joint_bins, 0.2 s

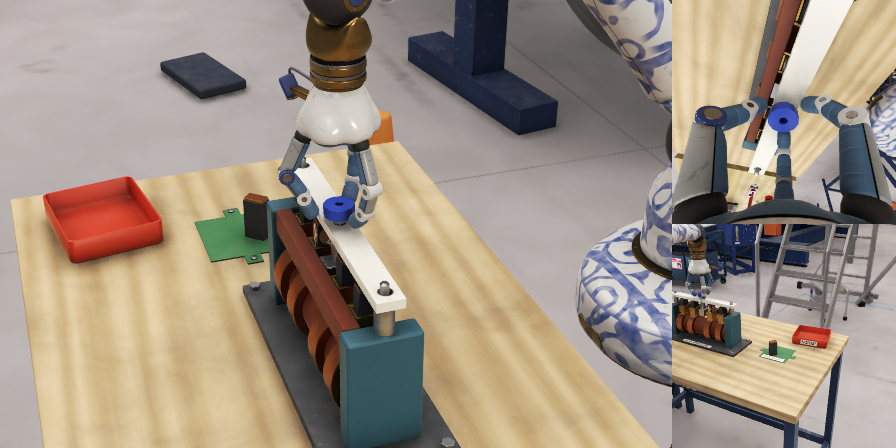R joints 15 31 33 70 -16 83 -155, 574 45 226, 1 0 -100, -99 16 -1, 45, tips 0 -30 146, 26 15 146, -27 15 146. Torso joints 496. Camera 897 1100 832, -25 -83 -50, -95 30 -1

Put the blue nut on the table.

119 126 113 127 136 127 199 81 128 128 128 128 128 128 128 128 128 128
